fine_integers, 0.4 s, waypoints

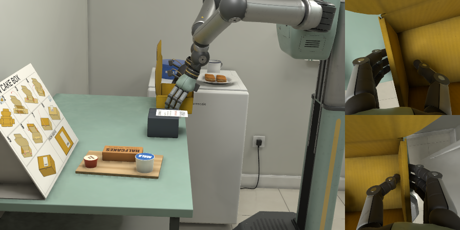R 578 -107 31, 44 -7 -90, -8 -100 4, 13, tips 0 -13 145, 23 17 147, 0 18 146, -23 17 146. L 581 107 26, 41 0 -91, -35 -92 -16, 51, tips 0 34 144, 23 -34 147, 0 -34 146, -23 -35 147. Base. Camera 637 1938 559, -2 -95 -30, -100 1 4
57814,-10723,3071,30080,-1049,6938,1297,0,-1296,14474,2303,1675,14664,0,1771,14610,-2303,1693,14593,58066,10700,2631,-29342,5859,-6230,5085,0,3413,14421,2303,-3423,14677,0,-3442,14646,-2303,-3466,14697,0,0,0

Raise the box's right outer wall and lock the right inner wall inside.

57955,-10813,2950,30080,-1045,6906,0,0,795,13414,2303,204,14163,0,574,14225,-2303,471,14196,58084,10879,1093,-29031,5795,-6102,6691,0,5018,14683,2303,-3496,14655,0,-3453,14639,-2303,-3477,14690,5,2,2
